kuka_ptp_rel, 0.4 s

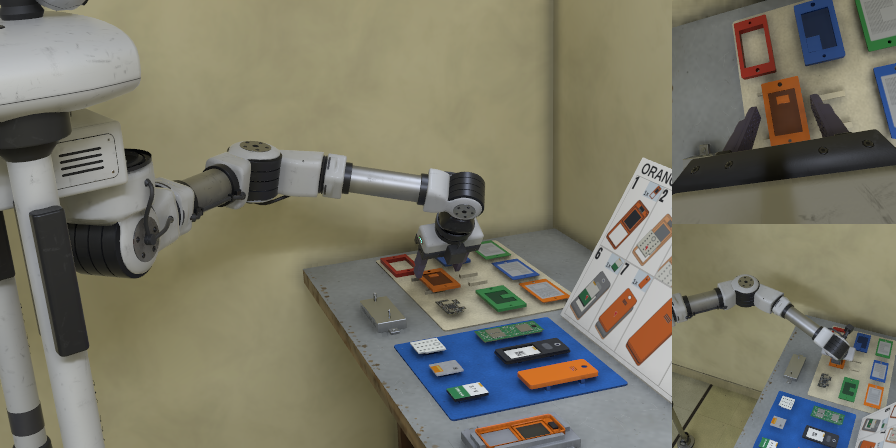R joints -35 90 102 72 121 92 -113, 896 130 39, 17 58 -80, 96 -28 0, 68. Torso joints 636. Base. Camera -155 -1206 703, 50 81 -32, 83 -55 -7

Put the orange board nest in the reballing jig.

PTP_REL {A1 0.13, A2 -0.72, A3 0.50, A4 -0.28, A5 0.48, A6 -0.58, A7 -0.36}
